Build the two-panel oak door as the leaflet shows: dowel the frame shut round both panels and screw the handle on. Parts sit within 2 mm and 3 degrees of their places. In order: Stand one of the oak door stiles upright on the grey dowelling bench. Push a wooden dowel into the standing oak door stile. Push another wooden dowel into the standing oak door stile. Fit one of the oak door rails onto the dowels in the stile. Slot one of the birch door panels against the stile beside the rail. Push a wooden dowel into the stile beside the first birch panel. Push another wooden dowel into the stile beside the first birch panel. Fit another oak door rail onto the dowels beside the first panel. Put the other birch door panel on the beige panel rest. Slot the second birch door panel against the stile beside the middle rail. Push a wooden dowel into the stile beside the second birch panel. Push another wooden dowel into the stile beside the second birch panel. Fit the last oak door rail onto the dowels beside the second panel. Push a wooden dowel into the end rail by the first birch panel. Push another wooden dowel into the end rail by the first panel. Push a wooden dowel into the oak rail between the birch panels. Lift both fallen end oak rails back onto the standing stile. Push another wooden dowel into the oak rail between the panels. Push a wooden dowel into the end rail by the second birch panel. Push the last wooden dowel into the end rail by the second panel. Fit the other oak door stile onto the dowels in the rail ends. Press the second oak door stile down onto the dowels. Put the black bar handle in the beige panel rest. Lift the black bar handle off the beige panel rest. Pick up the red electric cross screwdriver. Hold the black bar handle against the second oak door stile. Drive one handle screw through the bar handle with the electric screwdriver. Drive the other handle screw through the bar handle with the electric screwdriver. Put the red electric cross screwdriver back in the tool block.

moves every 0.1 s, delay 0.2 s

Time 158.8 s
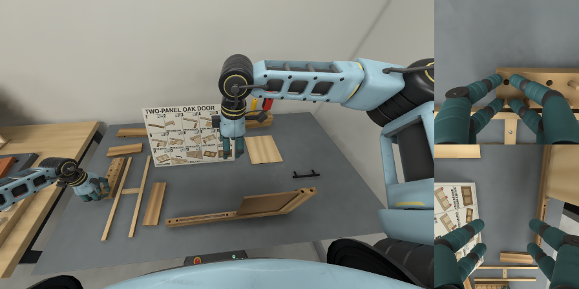C551 R513590321500600500510500401055t519464631i519536631m481536631r481464631e587535302 L376657309500600500490500600007t519511631i519487632m481489631r481511631e377562243

Lt500498499i500506498m500505498r500495498
Lt500496497i500512496m500510495r500490495
Li500511496m500511495
hold
Lt500501500i500501499m500505498r500496498
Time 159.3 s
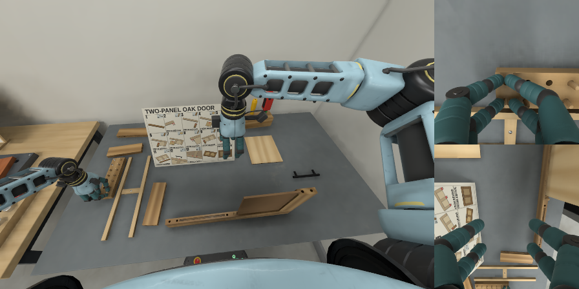C551 R513590321500600500510500401055t519464631i519536631m481536631r481464631e587534302 L376657309500600500490500600000t519505630i519491630m481490631r481510631e377562243

hold
hold
Li500501500
L501498499t500496498i500506498m500509496r500490496
L501491499m500510496
